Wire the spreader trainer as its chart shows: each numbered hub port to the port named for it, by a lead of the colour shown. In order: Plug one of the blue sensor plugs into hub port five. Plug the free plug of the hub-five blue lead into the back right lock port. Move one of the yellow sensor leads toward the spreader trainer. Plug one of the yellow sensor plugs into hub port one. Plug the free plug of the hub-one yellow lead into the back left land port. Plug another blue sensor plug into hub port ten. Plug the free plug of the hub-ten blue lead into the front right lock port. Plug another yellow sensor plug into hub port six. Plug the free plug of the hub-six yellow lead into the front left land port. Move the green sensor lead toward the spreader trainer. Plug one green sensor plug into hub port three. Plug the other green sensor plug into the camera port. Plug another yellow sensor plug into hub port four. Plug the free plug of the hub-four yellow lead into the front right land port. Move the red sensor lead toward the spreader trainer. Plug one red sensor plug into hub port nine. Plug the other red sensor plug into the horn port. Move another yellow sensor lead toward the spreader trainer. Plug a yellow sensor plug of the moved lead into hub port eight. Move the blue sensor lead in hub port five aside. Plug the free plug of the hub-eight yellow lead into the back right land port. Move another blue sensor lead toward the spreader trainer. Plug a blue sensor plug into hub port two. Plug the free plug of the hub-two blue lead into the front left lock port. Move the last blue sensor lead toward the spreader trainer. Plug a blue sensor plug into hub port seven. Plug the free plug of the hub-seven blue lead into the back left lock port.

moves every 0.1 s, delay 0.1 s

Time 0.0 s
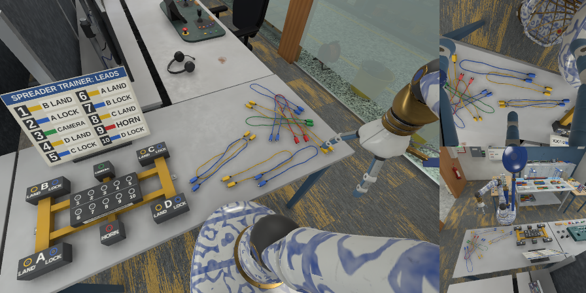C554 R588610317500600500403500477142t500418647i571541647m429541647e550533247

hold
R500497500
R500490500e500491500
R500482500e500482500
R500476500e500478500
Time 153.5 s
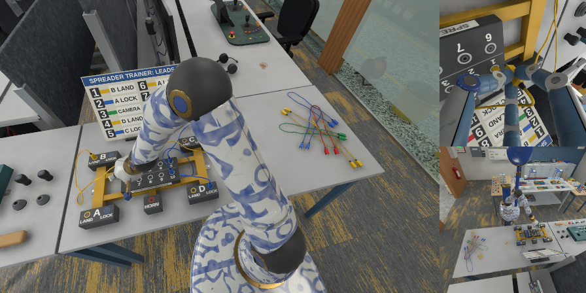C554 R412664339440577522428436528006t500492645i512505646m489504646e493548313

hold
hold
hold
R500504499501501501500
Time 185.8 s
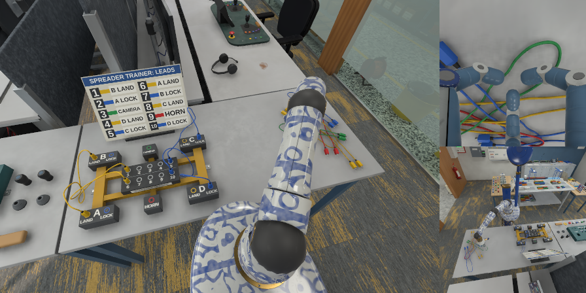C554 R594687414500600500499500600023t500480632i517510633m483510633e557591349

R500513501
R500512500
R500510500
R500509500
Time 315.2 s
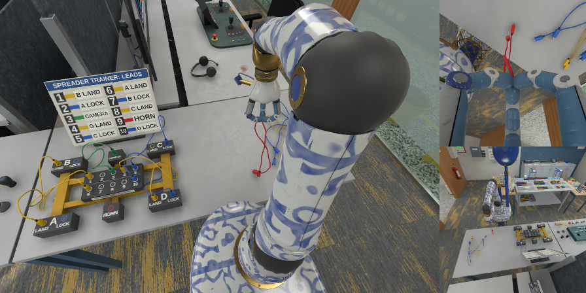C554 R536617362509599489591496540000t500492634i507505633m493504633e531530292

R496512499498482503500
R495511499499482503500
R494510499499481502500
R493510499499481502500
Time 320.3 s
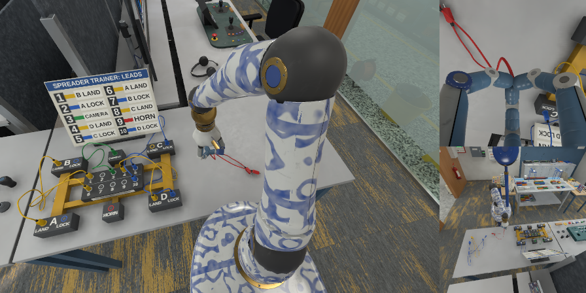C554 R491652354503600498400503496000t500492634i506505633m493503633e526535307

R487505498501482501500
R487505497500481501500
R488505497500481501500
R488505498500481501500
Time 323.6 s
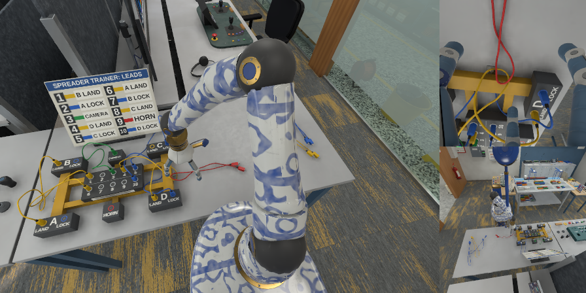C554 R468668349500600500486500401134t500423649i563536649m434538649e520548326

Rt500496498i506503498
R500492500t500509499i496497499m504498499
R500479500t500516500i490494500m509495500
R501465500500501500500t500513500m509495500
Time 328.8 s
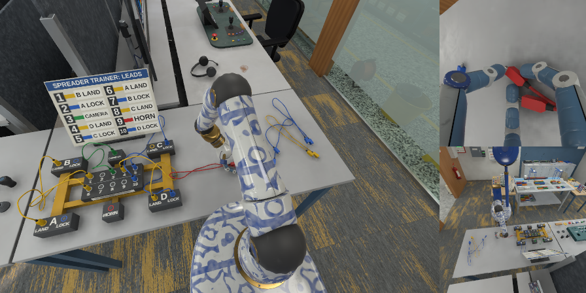C554 R525690362563571469436570531023t500480646i517509646m483509646e507576345

R500504499500493500500
Rm500502501
R501503500500499500500
Ri501504502m500505502
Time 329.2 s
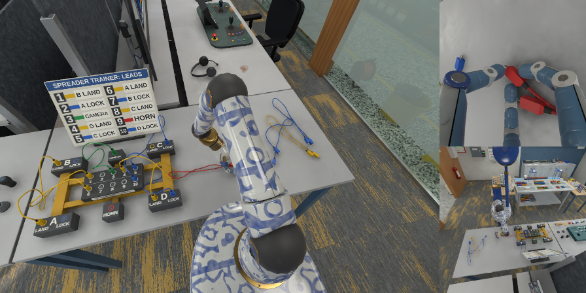C554 R524690362565571474434570525022t500480646i517507645m483507646e505575344

hold
Rt500502500i499503501m502503501
Rt500504500i496501501m505501501
hold
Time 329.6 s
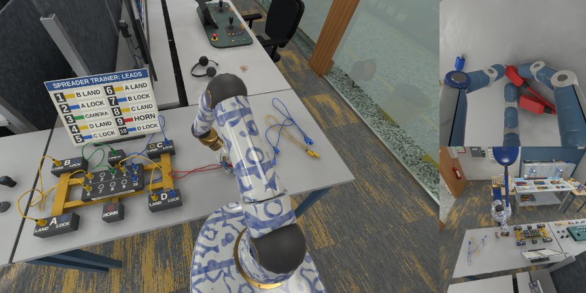C554 R524690362566571475434570525020t500481646i517507646m484506646e504575344

Rt500504501i496501501m505500501
Rt500504500i500503500m501503500
Rt500505500i500503500
Rt500505500m500503500
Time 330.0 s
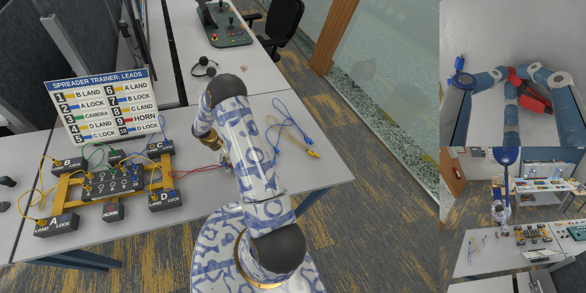C554 R525690362566571475434570525012t500486647i514505646m487504646e504575344

Rt500505500i500503501
Rt500502499i497501500m504501499
Rt500506496i491497496m510497495
R500500500
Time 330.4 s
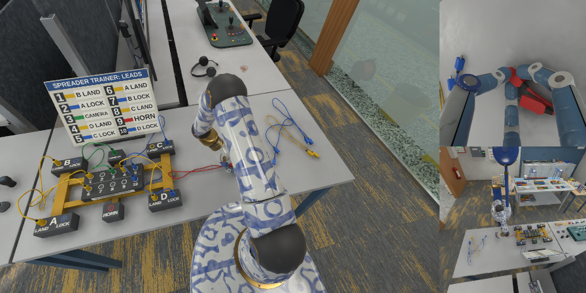C554 R525690362566571475434570525011t500489647i514506646m487505646e504575344

R501493500t500507496i490497496m511496495
R500485500i489496495m512496495
R500480500t500505498i488495494m513495494
R500479500t500505498i486495493m514494493
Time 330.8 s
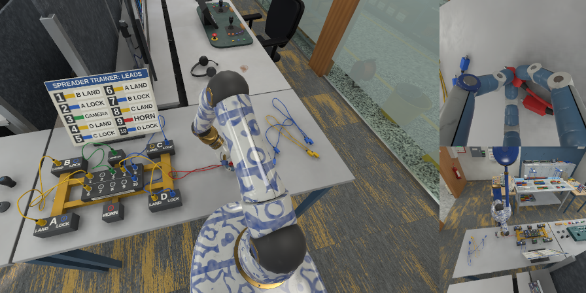C554 R525686362566571475433570525007t500493644i513505645m488504646e505573342

R500480500i485494492m515494491
R500483500t500506497i484494492m516494491
R500490500
R500496500
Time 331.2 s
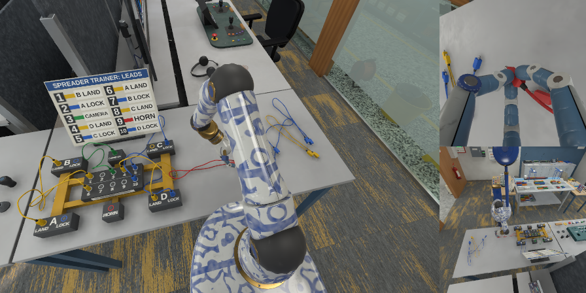C554 R525678362566571475433570525006t500493645i512505645m488504646e507567339

hold
Ri484495491m517495490
R500498500
R497487499503501503500t500505497
R493473499506502506500
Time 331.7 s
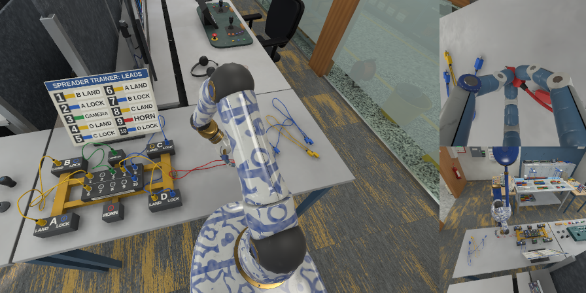C554 R525678362566571475434570525005t500493645i512505645m489504646e507566339

R491460499508502508500
R489451499509503510500t500505498m517496491
R488446499509504511500
R487446498508504511500
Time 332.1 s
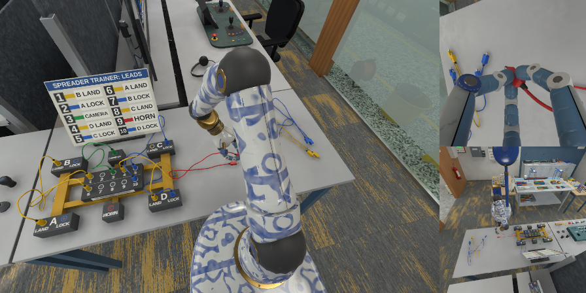C554 R521662361556581482427559535006t500493644i512505645m489504646e512551327

R488446499508504511500
R488446499508504511500i484496491
R490446499507505511500t500504498
R490446500506505511500i483495491m518496491
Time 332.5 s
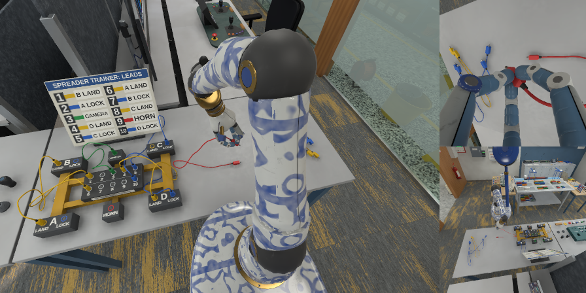C554 R515639361541591491421540546005t500493645i512505645m489504646e520536308

R491446500506505511500i483495491
R492446500506504511500m518496490
R494445499506504512500
R495445500507505512500
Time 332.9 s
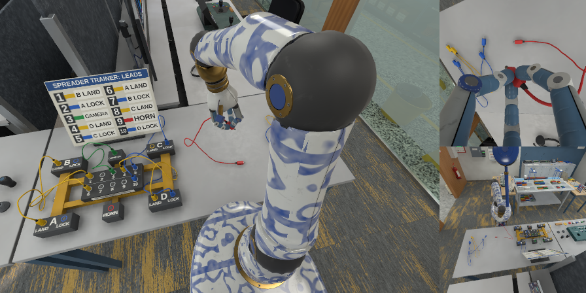C554 R510616361525597498419522554006t500493645i512505645m489504646e525530292

R495446500506505512500i483496491m518497490
R496446500506505512500
R497445500506505512500t500503498
R498445499506505513500
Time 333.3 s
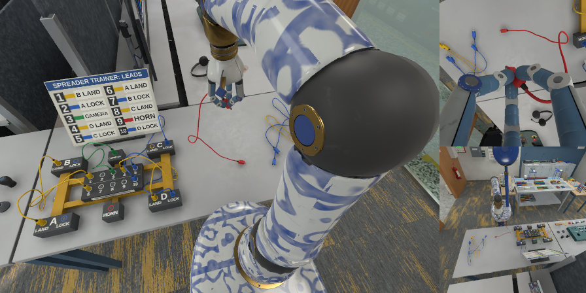C554 R507593361507599507421501561006t500493645i512506645m489505646e528528279

R497446499507504513500
R497446500507504514500t500503499m519497490
R498446500506505514500
R498448500506505514500t500502499
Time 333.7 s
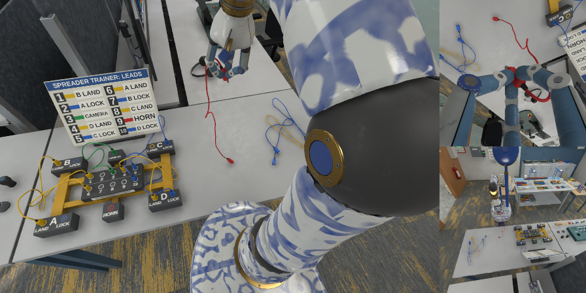C554 R505569361488598518427479565006t500493645i512506645m489505646e529527273

R498452500507504513500
R498459500508503511500
R498470500508503509500
R499481500506502506500
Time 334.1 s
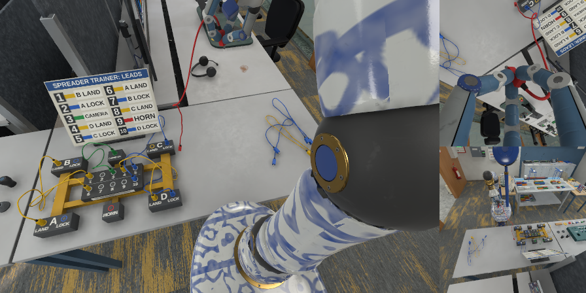C554 R504548361472592529437460566006t500493645i512506645m489505646e530527271

R500491500503501503500
hold
R500500501m519497489
hold
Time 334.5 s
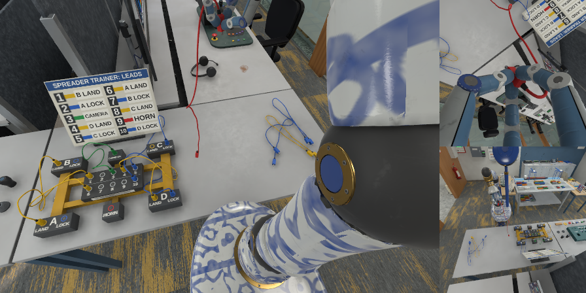C554 R504543361468588535440453565006t500493645i512506645m489505646e530527269

Ri483496490
hold
hold
hold
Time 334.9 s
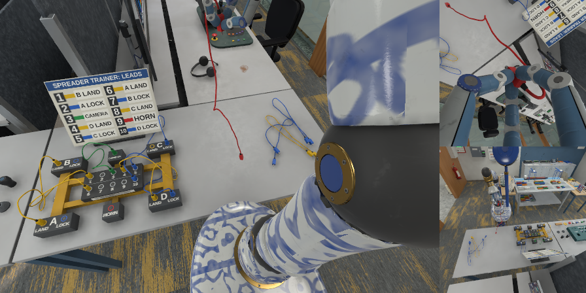C554 R504543361468588535440453565006t500493645i512506645m489505646e530527269

hold
hold
Ri482496491
hold
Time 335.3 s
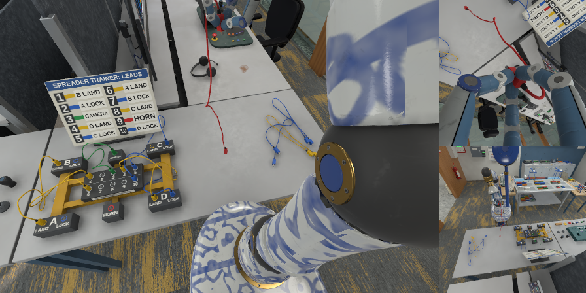C554 R504543361468588535440453565006t500493645i512506645m489505646e530527269

hold
hold
Ri482496490
hold
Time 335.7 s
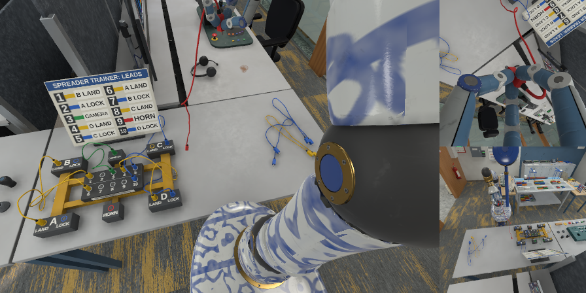C554 R504543361468588535440453565006t500493645i512506645m489505646e530527269

hold
hold
hold
hold
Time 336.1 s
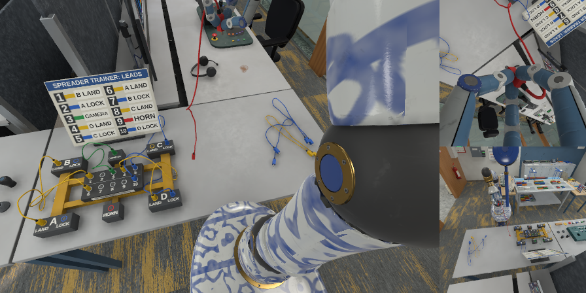C554 R504543361468588535440453565006t500493645i512506645m489505646e530527269

hold
hold
hold
hold
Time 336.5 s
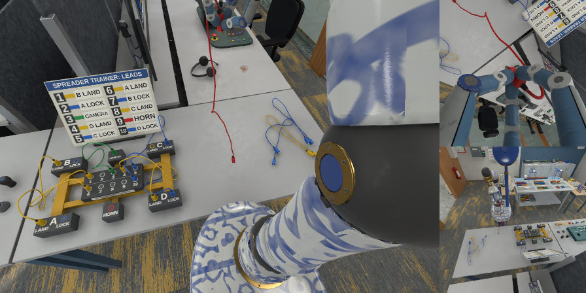C554 R504543361468588535440453565006t500493645i512506645m489505646e530527269

hold
hold
hold
hold
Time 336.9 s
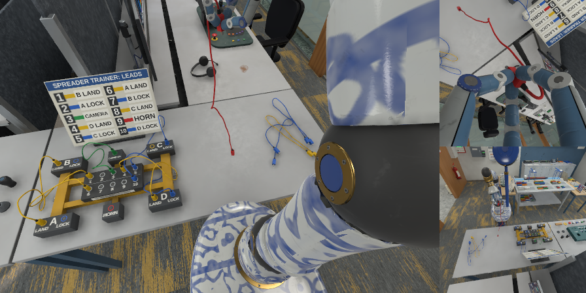C554 R504543361468588535440453565006t500493645i512506645m489505646e530527269

hold
hold
hold
hold
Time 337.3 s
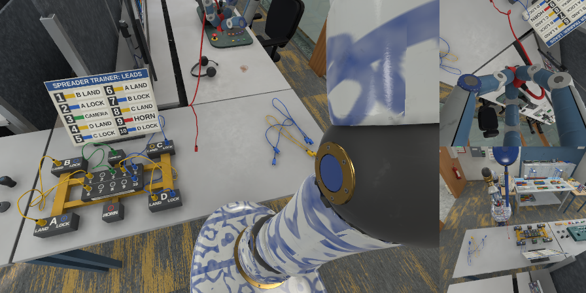C554 R504543361468588535440453565006t500493645i512506645m489505646e530527269

R505504502501495502500
R510509504501490503500
R515513506500487503500
R516516508499484504500
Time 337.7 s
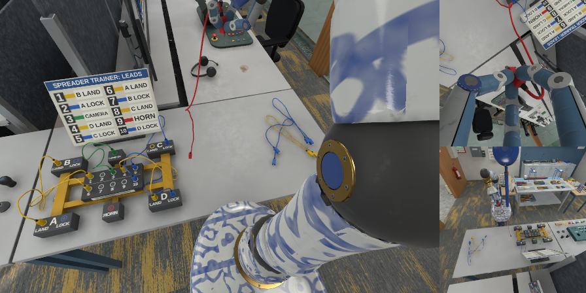C554 R505544362464587533437451560006t500493645i512506645m489505646e531527269

R513520508498483505500
R507524506498483506500
R493531503498485506500
R479538500497487505500
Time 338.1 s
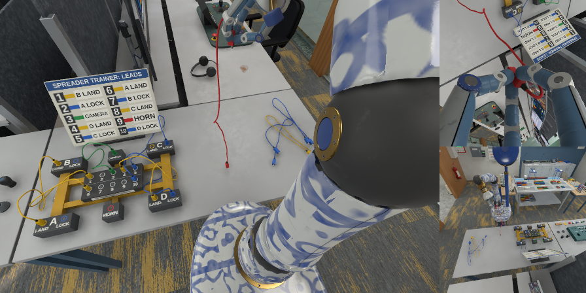C554 R510553364451585521428447544006t500493645i512506645m489505646e532527275

R469538497497491504500
R463537496497495503500
R461535494498497501500
R460534493
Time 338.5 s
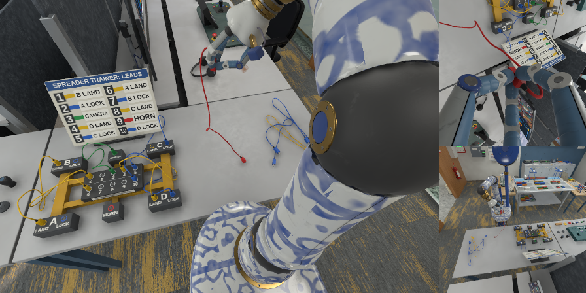C554 R498569363443582509426444536006t500493645i512506645m489505646e531527277

R459533493
R458532492499500499500
R458532492
R458533492500500498500
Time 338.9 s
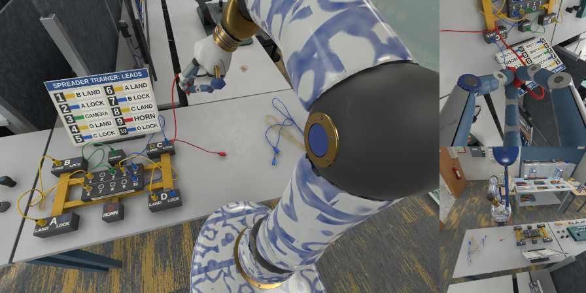C554 R480584360443582507424445535006t500493645i512506645m489505646e530527276

R458532490
R458531489500499499500
R459531489
R458531489
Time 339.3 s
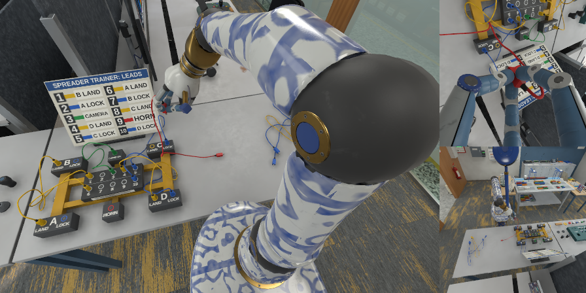C554 R462598356445583505423447535006t500493645i512506645m489505646e527528280

R458531488501500501500
R457530487
R457529486501500502500
R458529486502500503500
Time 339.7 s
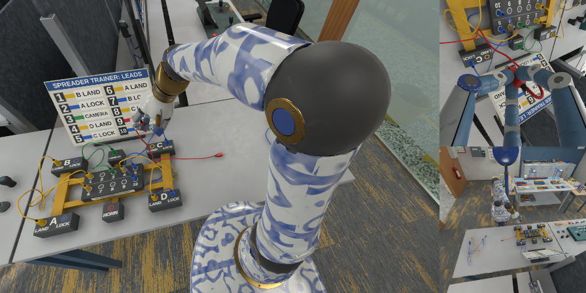C554 R444612351445583505422447534006t500493645i512506645m489505646e522529287

R458529485503501503500
R458529485503501503500m520497489
R459530486503500503500
R463531487503500503500
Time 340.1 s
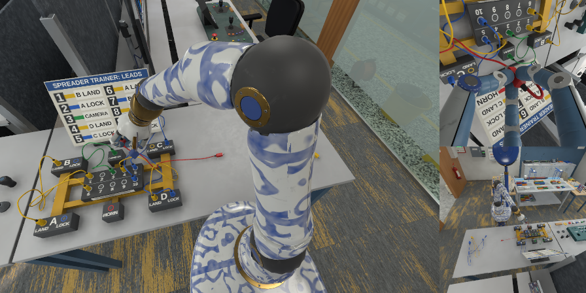C554 R426625345442581508424443532006t500493644i512506645m489505646e515532295

R468532489502501503500
R474533490502501503500
R480534493503501503500i482495490
R486534496
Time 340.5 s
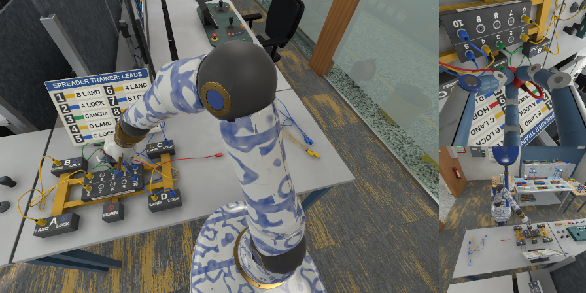C554 R412640340440579510426440530006t500493644i512506645m489505646e505538305

R491533498
R495533499501501501500
R499533500502501501500
R500532500
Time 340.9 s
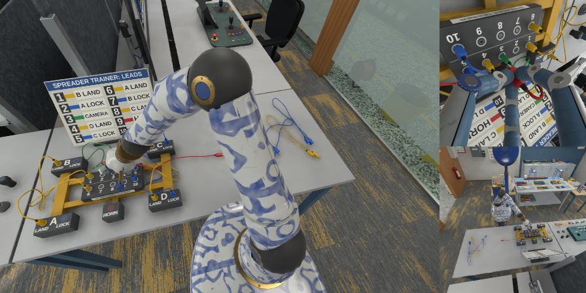C554 R408655339439578512427438530006t500493645i512506645m489505646e501547318

R500529500
R500525500500500501500
R501514500
R501505500
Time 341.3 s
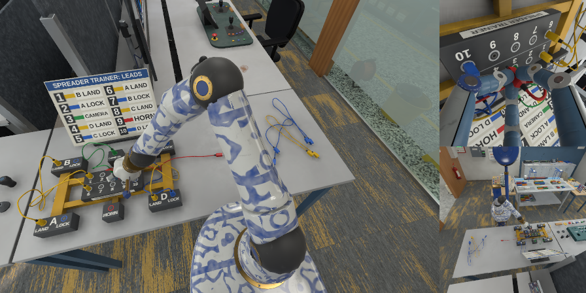C554 R408668339438577514428437529006t500493644i512506645m489505646e500558329

R500500500
hold
hold
hold
R500504500501501499500
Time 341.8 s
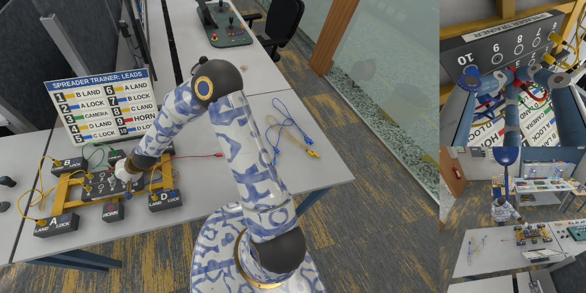C554 R408669339438577514428437529006t500493644i512506645m489505646e500559330

R500509500502502498500
R500510500502502498500
R501509500502502499500
R501508500501501499500
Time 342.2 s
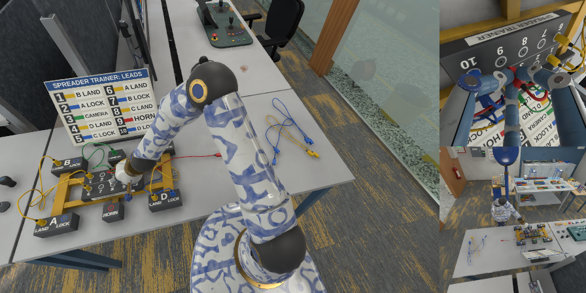C554 R408672339440578516427438529006t500493645i512506645m489505646e497560330

R500508500t500507496i487493493m515493492
R500507500
R500506500
R500505500
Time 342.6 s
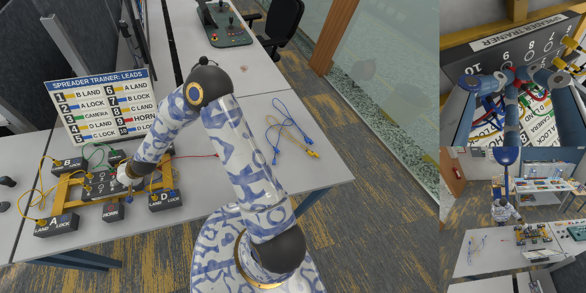C554 R408675339440578518427438529005t500494644i512505645m489504646e495562331

hold
hold
R500504500t500508496i484492491m517492490
R500506500t500512493i479490487m522489485
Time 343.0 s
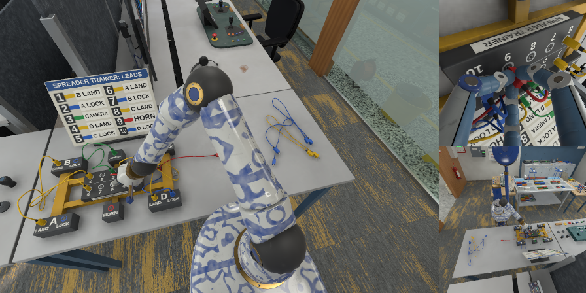C554 R408676339440578518427438529005t500495644i512505645m489505646e495563331

R500507500i478489486m523488484
R500508500t500511493
R499509500
R499509500
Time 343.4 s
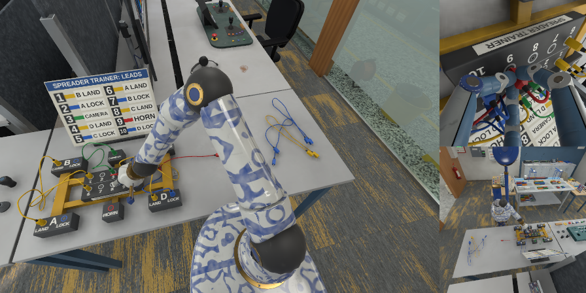C554 R408677340440578518427438529003t500497643i512505645m489506645e495564332

hold
R498507500
hold
hold
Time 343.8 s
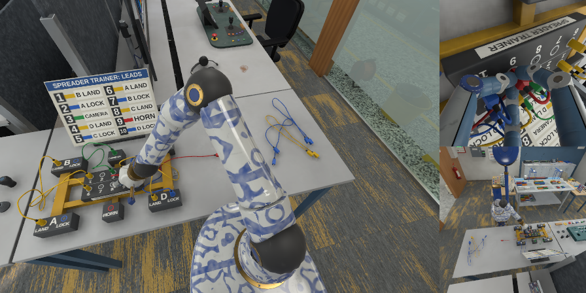C554 R408678340440578518427438529002t500498642i512505645m490505645e495565333

R499502500
R499500500
R499499500
R499498500
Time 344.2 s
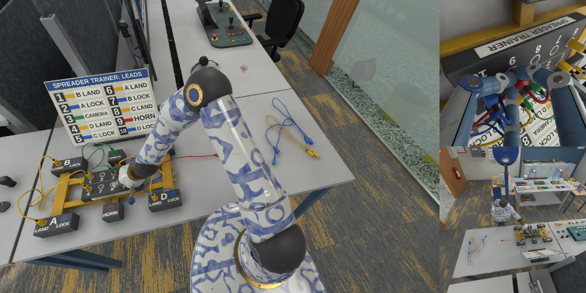C554 R408678339441578518427438529002t500497642i512504645m489505645e495565333

R499498500
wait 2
Rt500508495i480492488m521490487
Rt500499499i489498494m510496494
Rt500488503i501504500m498503500
Rt500485504i505507502m494506501
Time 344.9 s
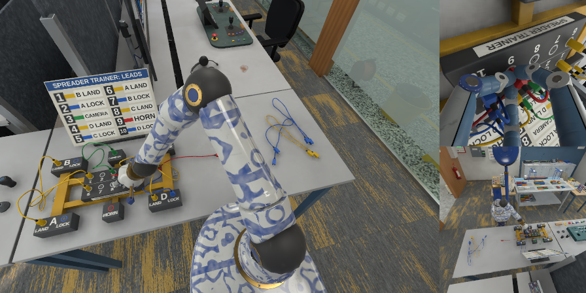C554 R408678339441579518427438529004t500495643i512503645m489504645e495564332

Rt500485504i505507502m494507501
Rt500491502i505506501m495506501
Rt500492502i502502500m498502500
Rt500492503
